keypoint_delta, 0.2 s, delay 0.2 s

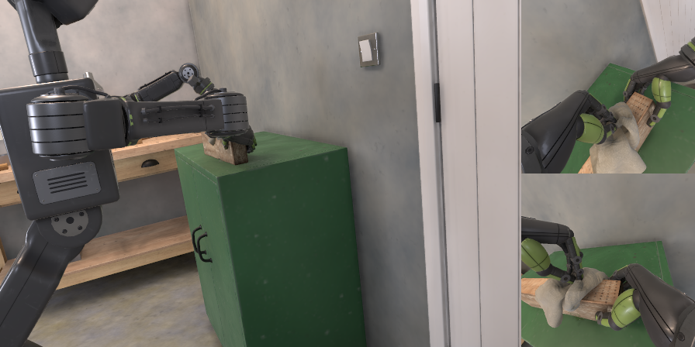R -112 209 1348, -30 60 74, 93 0 38, 44, tips 15 14 124, 21 72 126, 4 73 126, -13 74 121, -27 74 109. L -126 156 1404, 1 100 0, -100 1 -1, 0, tips 16 -40 124, 22 -52 126, 4 -49 124, -12 -47 122, -28 -89 109. Camera 1172, -3 23 97, 99 14 0

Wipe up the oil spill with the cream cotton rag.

R501500500515500507488501495t502523496i500488497m500492498r500497499l500498500 L487501522501501500501501500t504466481i496522489m501508495l500500500
